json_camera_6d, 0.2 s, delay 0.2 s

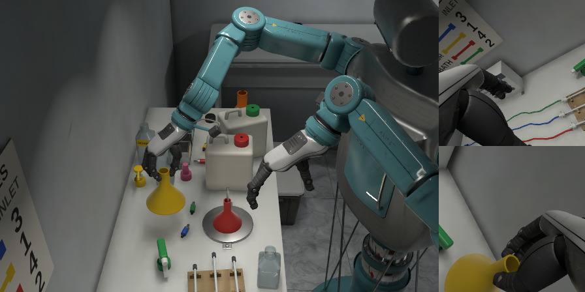R -141 70 1215, -4 82 57, -90 21 -37, 21, tips 15 26 124, 21 62 125, 4 63 126. L 117 88 910, 1 80 60, 95 -19 24, 96, tips 15 12 123, 21 -106 124, 4 -106 125. Base. Camera 1790, -1 -80 -60
{"right": {"position": [-0.141, 0.070, 1.215], "rotation": [0.429, 0.533, -0.729, -0.902, 0.215, -0.374], "gripper": 0.021, "thumb": [0.015, 0.026, 0.124], "index": [0.021, 0.062, 0.125], "middle": [0.004, 0.063, 0.126]}, "left": {"position": [0.117, 0.088, 0.910], "rotation": [-0.309, -0.565, 0.765, 0.951, -0.192, 0.242], "gripper": 0.096, "thumb": [0.015, 0.012, 0.123], "index": [0.021, -0.106, 0.124], "middle": [0.004, -0.106, 0.125]}, "base": [0.000, 0.000, 0.000]}

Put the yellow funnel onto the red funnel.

{"right": {"position": [-0.056, 0.029, 1.199], "rotation": [0.426, 0.534, -0.730, -0.904, 0.217, -0.369], "gripper": 0.006, "thumb": [0.015, 0.037, 0.121], "index": [0.021, 0.056, 0.124], "middle": [0.004, 0.059, 0.124]}, "left": {"position": [0.118, 0.088, 0.911], "rotation": [-0.309, -0.565, 0.765, 0.951, -0.192, 0.242], "gripper": 0.096, "thumb": [0.015, 0.012, 0.123], "index": [0.021, -0.106, 0.124], "middle": [0.004, -0.106, 0.125]}, "base": [0.000, 0.000, 0.000]}
